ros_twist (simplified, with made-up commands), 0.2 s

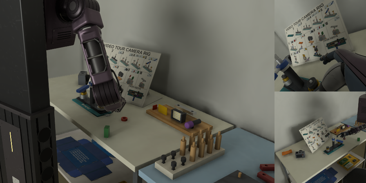R 332 -47 87, 10 93 -34, 99 -11 0, 81, tips 12 -11 103, 20 89 104, 5 89 106, -8 34 55, -18 32 50. Base. Camera -731 -972 636, 77 54 -34, 58 -81 3

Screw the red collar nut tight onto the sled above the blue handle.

twist: {linear: {x: 0.002, y: -0.018, z: 0.097}, angular: {x: -0.26, y: 0.02, z: 0.13}}
gripper: {position: 0.081}
thumb: {thumb_x: 0.000, thumb_y: 0.007, thumb_z: 0.000}
index: {index_x: -0.001, index_y: -0.007, index_z: 0.000}
middle: {middle_x: 0.000, middle_y: 0.000, middle_z: 0.000}
ring: {ring_x: 0.000, ring_y: 0.000, ring_z: 0.000}
little: {little_x: 0.000, little_y: 0.000, little_z: 0.000}
cmd_vel: {linear: {x: 0.000, y: 0.000}, angular: {z: 0.00}}
